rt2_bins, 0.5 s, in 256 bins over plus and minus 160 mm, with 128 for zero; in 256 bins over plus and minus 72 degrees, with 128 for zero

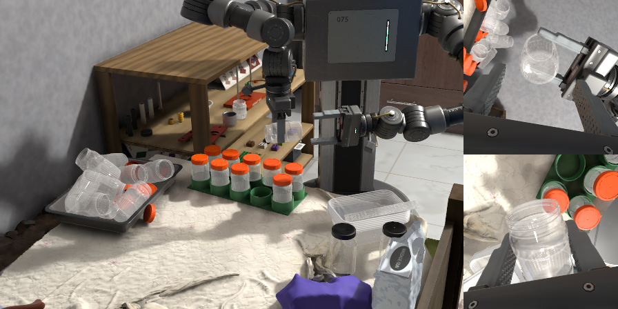R 463 -269 262, 0 0 -100, -98 -20 0, 53. L 445 -163 267, 18 -98 0, 19 4 98, 76. Base. Camera 1943 -280 923, -90 -7 -44, -6 100 -5

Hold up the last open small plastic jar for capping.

0 127 134 129 128 128 126 155 128 124 128 128 128 128 78 128 128 128
